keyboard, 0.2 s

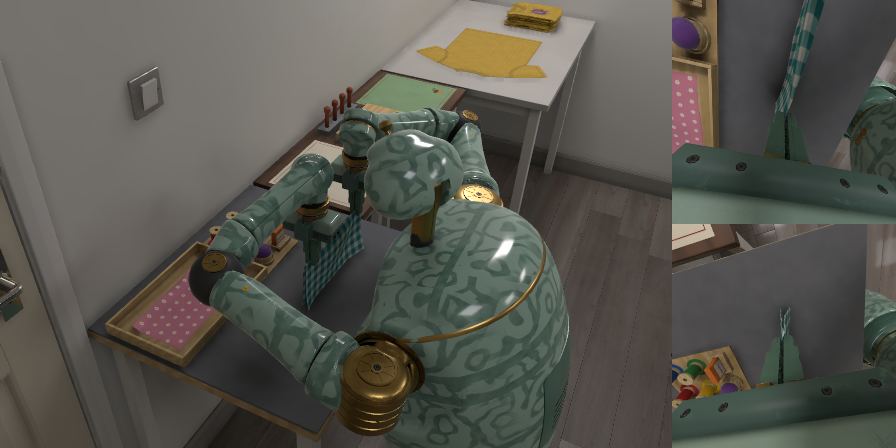R 56 876 1219, 1 100 0, 88 0 -47, 2. L -41 875 1040, 0 100 0, 89 0 -46, 2. Base. Camera 1004, 1 60 80, 100 -1 0

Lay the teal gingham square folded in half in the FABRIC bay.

R> a29 r6 s35 z2 L> a30 r6 s35 x2
